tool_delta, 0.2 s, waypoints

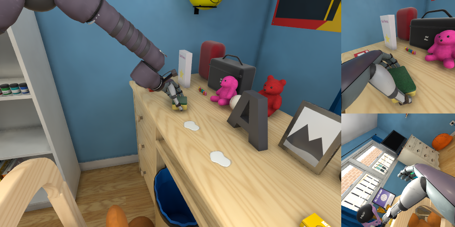R -230 151 -74, 89 -15 43, 43 -1 -90, 114, tips 15 -24 137, 21 109 141, 4 109 141, -13 110 136, -28 111 118. L 53 361 765, 57 82 9, -4 14 -99, 87, tips 15 13 139, 21 -89 141, 4 -90 141, -13 -89 136, -28 -91 121. Camera 1146, 1 49 87, 100 -2 0

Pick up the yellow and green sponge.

R500500500500500500500 L500500500500500500487t500489502i500506500m500504500r500507500l500506500
